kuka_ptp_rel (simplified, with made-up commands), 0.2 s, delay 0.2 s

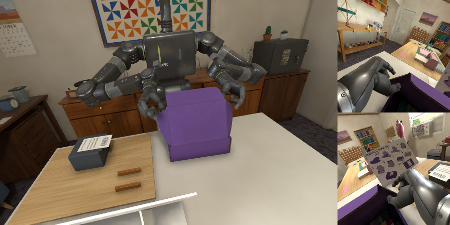R joints 56 44 -72 133 -2 -94 144, 482 -129 172, 71 46 -53, 60 -80 10, 17, tips 15 25 124, 15 69 125, 6 44 74, -10 40 66, -21 39 60. L joints 43 44 -55 131 -1 -82 130, 498 135 173, 66 -53 -54, -67 -73 -10, 17, tips 15 -24 124, 15 -69 125, 6 -43 74, -10 -40 66, -21 -39 60. Torso joints 340. Base. Camera 976 -146 458, -87 9 -49, 16 98 -10

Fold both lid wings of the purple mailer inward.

R: GRIP(8.1)
R: SET_thumb({thumb_x 0.0, thumb_y 2.0, thumb_z 0.0})
R: SET_index({index_x 0.0, index_y -2.0, index_z 0.0})
L: GRIP(9.3)
L: SET_thumb({thumb_x 0.0, thumb_y -3.0, thumb_z 0.0})
L: SET_index({index_x 0.0, index_y 3.0, index_z 0.0})
